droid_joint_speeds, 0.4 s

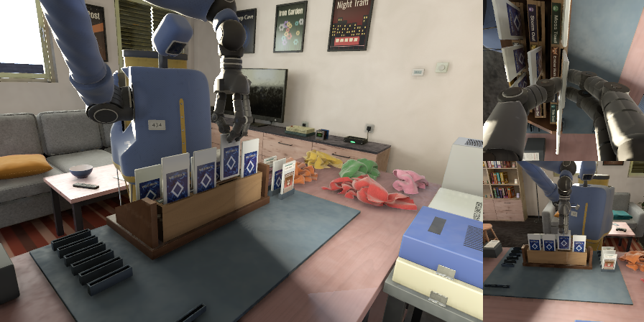R joints 137 14 -106 113 -68 37 166, 590 90 277, 5 1 -100, 91 42 4, 1, tips 0 -12 176, 15 12 177, -15 12 178. Torso joints 470. Base. Camera 1341 -219 436, -87 40 -28, 41 91 4

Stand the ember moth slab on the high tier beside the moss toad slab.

[-0.04, 0.00, -0.01, -0.01, 0.01, 0.02, -0.04, 1.00, 0.000, 0.000, 0.000, 0.000, 0.000, 0.000, 0.000, 0.000, 0.000, 0.000, 0.000, 0.000, 0.000]
